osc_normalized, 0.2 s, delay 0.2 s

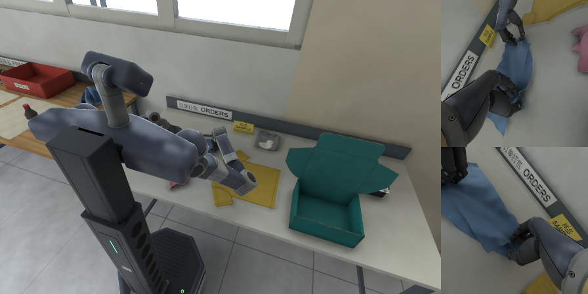R 546 -136 15, 2 1 -100, 93 37 2, 21, tips 15 28 124, 21 64 126, 4 65 125, -13 62 122, -28 64 109. L 502 88 15, 1 -2 -100, -57 82 -2, 15, tips 15 -31 124, 21 -60 125, 4 -63 125, -13 -59 122, -28 -61 110. Base. Camera -417 -473 923, 72 22 -66, 33 -94 4

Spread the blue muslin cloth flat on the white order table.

[0.000, 0.000, 0.000, 0.000, 0.000, 0.000, 0.81, 0.000, 0.000, 0.000, 0.000, 0.000, 0.000, 0.000, 0.000, 0.000, 0.000, -0.006, 0.000, 0.000, 0.000, 0.000, 0.000, 0.000, 0.000, 0.000, 0.000, 0.000, 0.66, -0.007, 0.041, 0.016, 0.000, -0.038, 0.007, 0.000, -0.011, 0.007, 0.000, -0.040, 0.000, -0.002, -0.038, 0.001, 0.000, 0.000, 0.000]
